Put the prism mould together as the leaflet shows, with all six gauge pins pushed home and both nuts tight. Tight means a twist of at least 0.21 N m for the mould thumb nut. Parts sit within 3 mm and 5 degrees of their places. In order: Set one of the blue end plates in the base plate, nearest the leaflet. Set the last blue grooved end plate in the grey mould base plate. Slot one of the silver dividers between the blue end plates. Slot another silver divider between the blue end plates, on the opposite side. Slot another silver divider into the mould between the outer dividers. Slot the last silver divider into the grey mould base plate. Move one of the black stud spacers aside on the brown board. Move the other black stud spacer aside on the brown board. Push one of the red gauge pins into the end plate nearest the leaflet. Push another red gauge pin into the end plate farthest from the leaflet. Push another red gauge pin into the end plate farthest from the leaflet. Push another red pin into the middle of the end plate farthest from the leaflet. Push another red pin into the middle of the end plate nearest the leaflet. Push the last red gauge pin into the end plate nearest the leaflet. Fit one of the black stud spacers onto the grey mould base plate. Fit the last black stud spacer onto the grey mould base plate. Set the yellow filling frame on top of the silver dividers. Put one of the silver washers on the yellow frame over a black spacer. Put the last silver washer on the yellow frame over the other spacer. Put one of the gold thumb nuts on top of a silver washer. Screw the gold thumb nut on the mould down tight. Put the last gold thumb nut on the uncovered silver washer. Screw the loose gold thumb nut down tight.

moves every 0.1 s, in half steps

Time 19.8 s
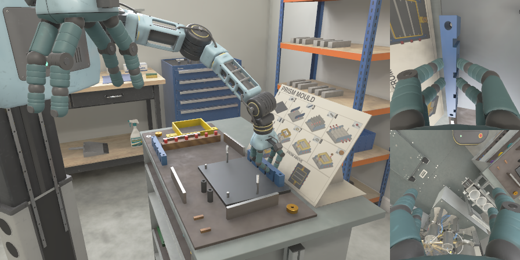C521 R467520340500600500546500589112t519434631i519566631m481566631r481434631e394470314 L555619469515598511407518469014t519508631i519478631m481478631r481508631e499521499

hold
hold
Lt499478487m501539477r500464472
hold
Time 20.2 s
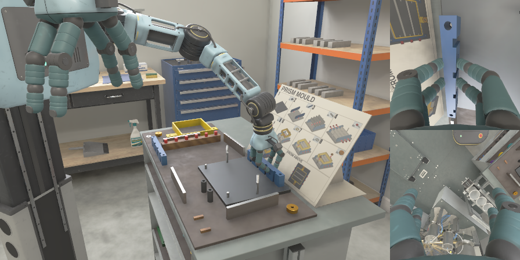C521 R466520340500600500546500589112t519434631i519566631m481566631r481434631e394470314 L555619469515598511407518469013t518508630i519478631m481478631r481508631e499522499

hold
L499512497502500501500t500485493i500526489m500528488r500475484
L499510497t500496498i500507498m500507498r500494497
L499502497t500502500i500499500m500499500r500502500
L499490497t500504500i500497500m500497500r500504500
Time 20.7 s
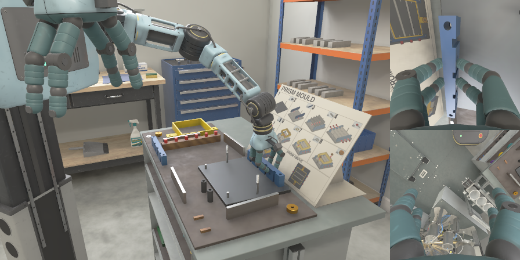C521 R466520340500600500546500589112t519434631i519566631m481566631r481434631e394470314 L555619469515598511407518469018t518509631i519475631m481475632r481509631e499522499

L499466497t500509500i500494500m500495500r500509500
L490442501t500515500i500491500m500492499r500515500
L459428517499500502500t500511500i500494500m500495499r500512500
L424428536497500505500i500501500m500501500r500507500
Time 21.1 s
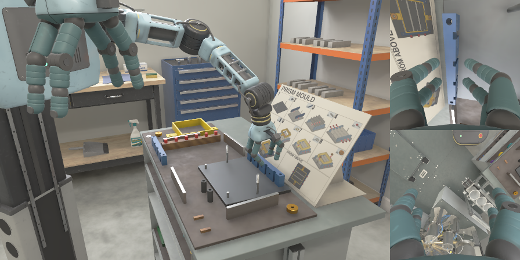C521 R467520340500600500546500589112t519434631i519566631m481566631r481434631e394470314 L552610470515598511407518469038t518523631i519468631m481469631r481522631e498518504

L388446556496500507500i500506500m500507500
L365466567496500510500i500508500m500508500
L351486575496500510500
L345496576496500510500i500504500
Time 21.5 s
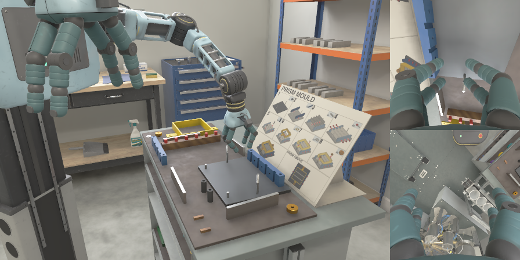C521 R467520340500600500546500589112t519434631i519566631m481566631r481434631e394470314 L531604481512599508406514469032t518523631i519476631m481476631r481523631e487512523

L342502577495500511500m500501500
L341502576495500511500
Re505488508 L341502576495500511500e351468587
L341502576496500510500e340466573
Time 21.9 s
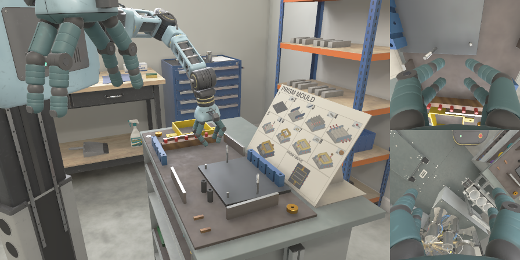C521 R466520340500600500546500589112t519434631i519566631m481566631r481434631e394470314 L506604494508599506405510469030t518523631i519477631m481477631r481523631e469508538

L340504573494498510500
L340504573494498510500
L340506573494500510500e333434524
L344510573496500510500e348428507
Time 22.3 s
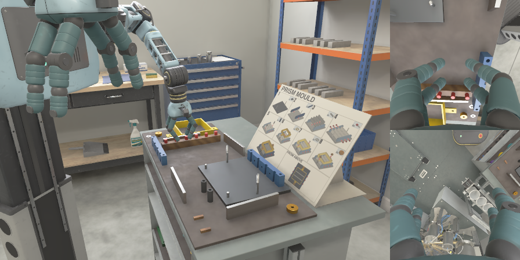C521 R466520340500600500546500589112t519434631i519566631m481566631r481434631e394470314 L481604506504600502405505468030t518523631i519477631m481477631r481523631e445501545

L355526568496500510500e380434497
L374542559e418454492
L412554540499500506500e460480496
L447556521e491508499
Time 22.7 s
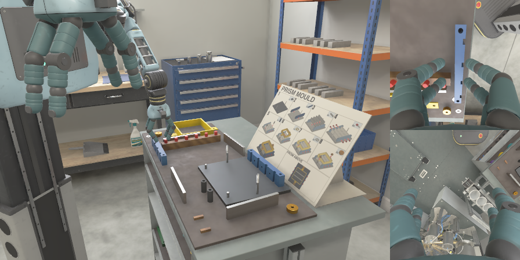C521 R466520340500600500546500589112t519434631i519566631m481566631r481434631e395470314 L463609515502600501405502468030t518523631i519477631m481477631r481523631e430494545

L477542507500500504500e503512502
L491526499e506506501
hold
hold
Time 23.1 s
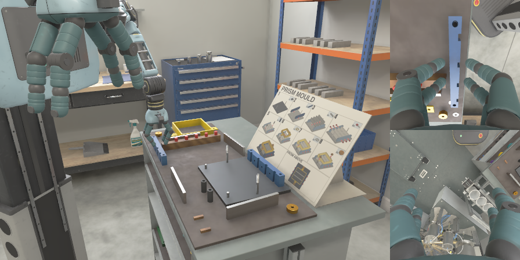C521 R467520340500600500546500589112t519434631i519566631m481566631r481434631e395470314 L460614517500600500405500468030t518523631i519477631m481477631r481523631e430497545

hold
hold
L501520498
L502538501
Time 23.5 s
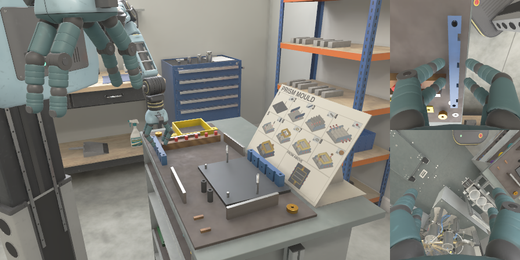C521 R466520340500600500546500589112t519434631i519566631m481566631r481434631e395470314 L460616517500600500405500468030t518523631i519477631m481477631r481523631e431497545

L500550500
L501550498500500500500
L500536496
hold
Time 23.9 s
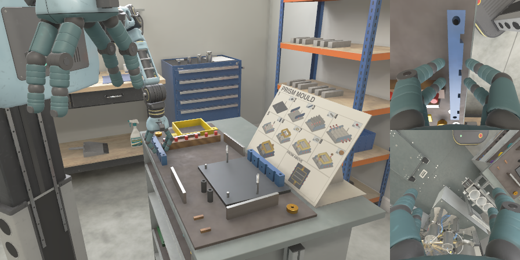C521 R467520340500600500546500589112t519434631i519566631m481566631r481434631e394470314 L460622517500600500405500468030t518523631i519477631m481477631r481523631e435502546

L499508494
hold
hold
hold
Lt500496501i500505500m500505500r500495500
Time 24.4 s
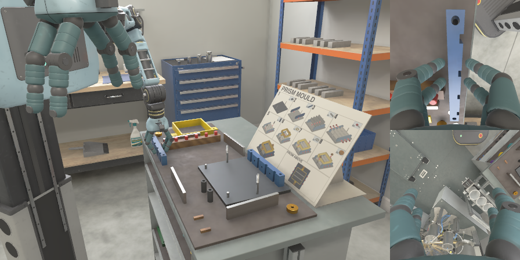C521 R466520340500600500546500589112t519434631i519566631m481566631r481434631e394470314 L460623517500600500405500468030t518523631i519477631m481477631r481523631e436503546

hold
Lt500496500i500505500m500505500r500495500
Lt500494500i500505500m500505500r500494500
Lt500494500i500505500m500505500r500495500
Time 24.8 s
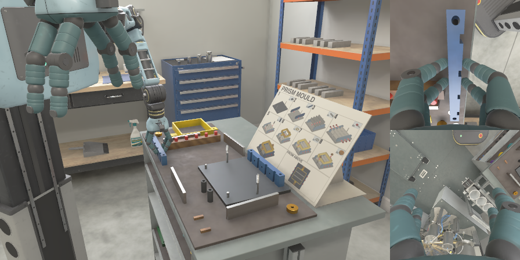C521 R466520340500600500546500589112t519434631i519566631m481566631r481434631e394470314 L460623517500600500405500468018t518517631i519483631m481483631r481517631e436503546

Lt500495500i500505500m500505500r500494500
Lt500495498i500508497m500508497r500492497
Lt500486493i500523489m500523489r500477489
Lt500477488i500534479m500535479r500466479
Lt500476486i500536476m500537476r500463476
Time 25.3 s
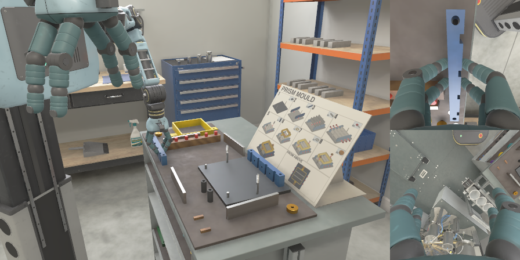C521 R467520340500600500546500589112t519434631i519566631m481566631r481434631e394470314 L460623517500600500405500468013t518515630i519485631m481485631r481515631e436503546

Lt500476487i500536477m500536477
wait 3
L500492496
L500478496e480478497
L504456490500492500500e466458498
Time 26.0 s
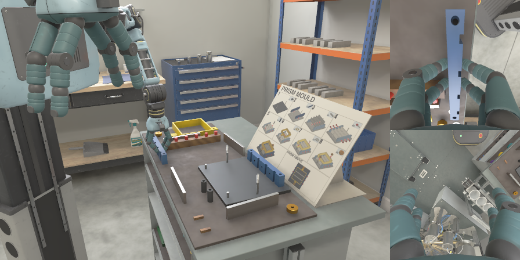C521 R467520341500600500546500589112t519434631i519566631m481566631r481434631e394470314 L460622518500600500405500468013t518514630i519485631m481485631r481514631e435502546

L510430480500480500500e455450493
L522422469500460500500e462450493
L535422454500436500500e473460495
L546444444502418501500e507482500
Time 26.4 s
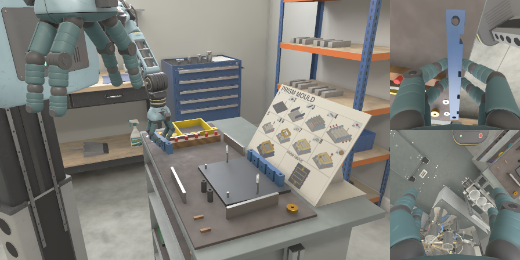C521 R466520340500600500546500589112t519434631i519566631m481566631r481434631e394470314 L463611515500600499412500452013t518514630i519485631m481485631r481514631e430497545

L554466439502406501500e537500501
L557486439502402501500e562506503
L556496436502402501500e570512501
L553500436502402501500e568518497
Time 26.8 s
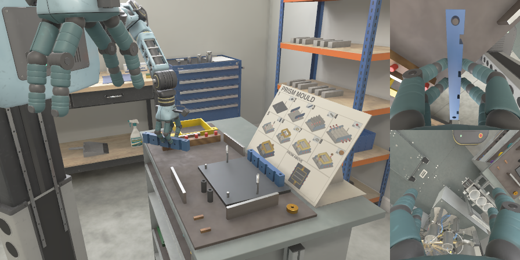C521 R467520341500600500546500589112t519434631i519566631m481566631r481434631e394470314 L473608505500600500454500411013t518514630i519485631m481485631r481514631e440499546

L554500435500400500500e562520494
L553498436500400500500
L553498436500400500500
L555496437500400500500
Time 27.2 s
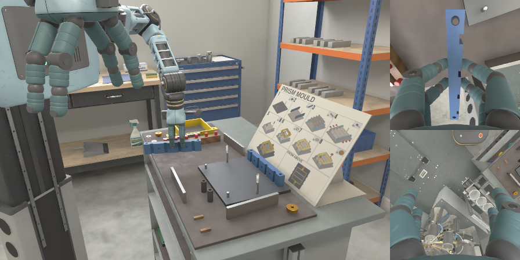C521 R467520340500600500546500589112t519434631i519566631m481566631r481434631e394470314 L480608497501600500500500400013t518514630i519485631m481485631r481514631e453504544

L555496437501400503500
L556496436499402502500t500477488
L556496436499402502500
L556496436500402500500
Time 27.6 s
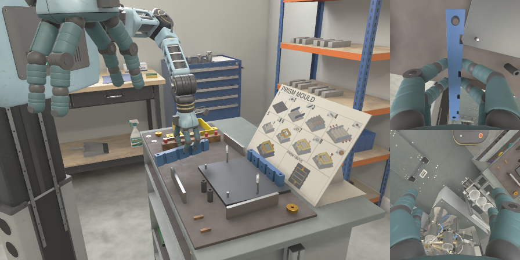C521 R467520340500600500546500589112t519434631i519566631m481566631r481434631e394470314 L490609486500600500558500418013t518514630i519485631m481485631r481514631e465508539

L555494437500400500500
L555494437500400500500
L555494437500400500500
L555496437499402502500
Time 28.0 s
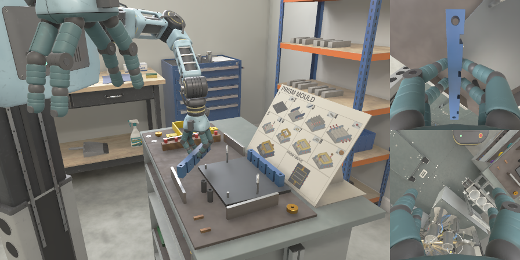C521 R467520340500600500546500589112t519434631i519566631m481566631r481434631e394470314 L499608477500600501592500461013t518514630i519485631m481485631r481514631e476510533

L555496437499402502500
L553498441498404499500
L552500443498408499500
L544508452498422499500
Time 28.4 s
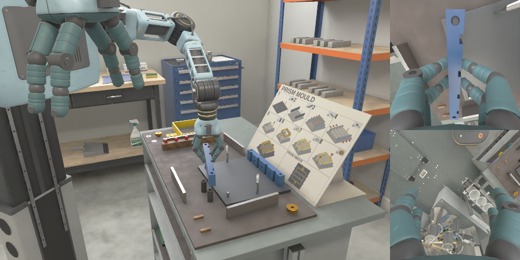C521 R467520340500600500546500589112t519434631i519566631m481566631r481434631e394470314 L507609468500600501599500512013t518514630i519485631m481485631r481514631e485512525

L532518463498444499500
L519520477498466499500
L508514486
L504504493
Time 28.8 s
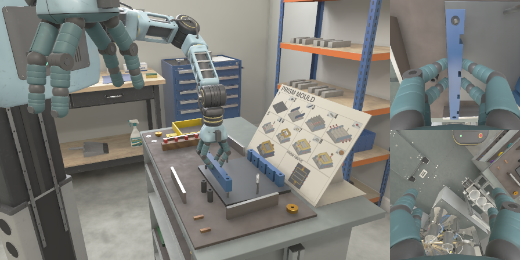C521 R467520340500600500546500589112t519434631i519566631m481566631r481434631e394470314 L511612465500600501595500532013t518514630i519485631m481485631r481514631e489514520

L500498496498498499500
hold
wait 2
L501500498497500501500
L502504501496500500500
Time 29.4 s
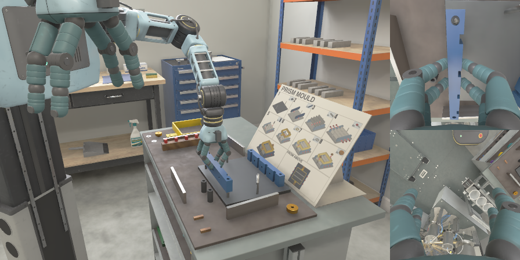C521 R467520340500600500546500589112t519434631i519566631m481566631r481434631e394470314 L511613465500600500595500532013t518514630i519485631m481485631r481514631e489514520

L502508504493500500500t500478489m500536476r500464476
L502510504
L500510500
L500510500
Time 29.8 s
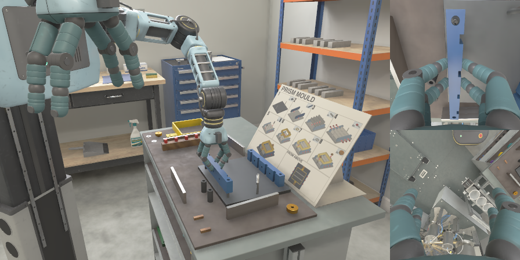C521 R467520340500600500546500589112t519434631i519566631m481566631r481434631e394470314 L511615466500600498595501532013t518514630i519485631m481485631r481514631e489515520

L499510497
L499510497
L499512497498500499500
L499512497
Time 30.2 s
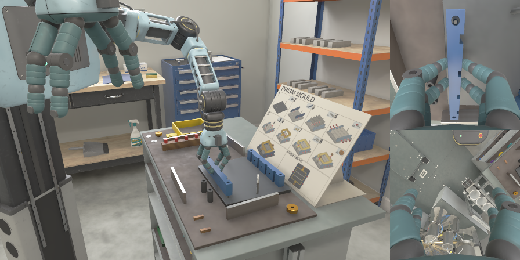C521 R467520340500600500546500589112t519434631i519566631m481566631r481434631e394470314 L511617466500600498595501532013t518514630i519485631m481485631r481514631e489515519

L499512497
L500510496
L500510496
L502510497
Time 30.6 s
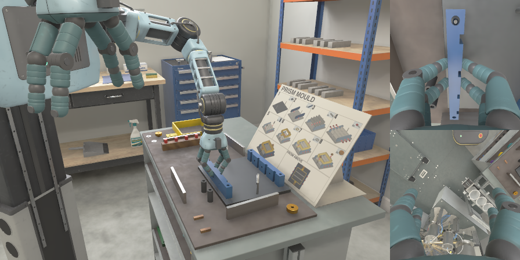C521 R467520340500600500546500589112t519434631i519566631m481566631r481434631e394470314 L511620466500600497595501532013t518514630i519485631m481485631r481514631e490516519

L499508497
hold
hold
hold
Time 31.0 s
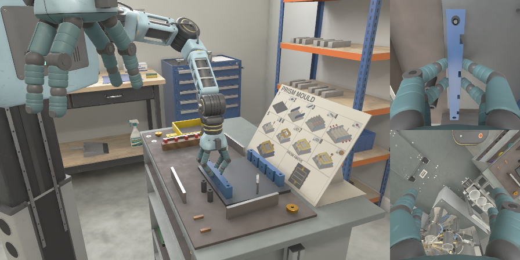C521 R466520340500600500546500589112t519434631i519566631m481566631r481434631e394470314 L511620466500600497595501532013t518515630i519485630m481485631r481514631e490517518

L501510498t500485493i500525487m500526486r500474486
L502508497t500496499i500506498m500506498r500494498
L502500497t500502500i500498500m500498500r500502500
L501488498t500503500i500497500m500497500r500504500
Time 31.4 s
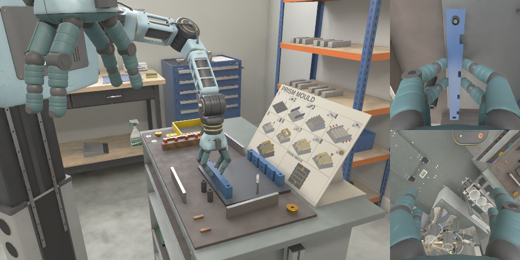C521 R466520340500600500546500589112t519434631i519566631m481566631r481434631e394470314 L511620466500600497595501532016t518516630i519484631m481483631r481516631e490517518

R505502496 L501464498t500503500i500497500m500497500
L503438507t500502500
L510420534t500501500
L520414566502498501500t500501500i500499500m500499500r500502500
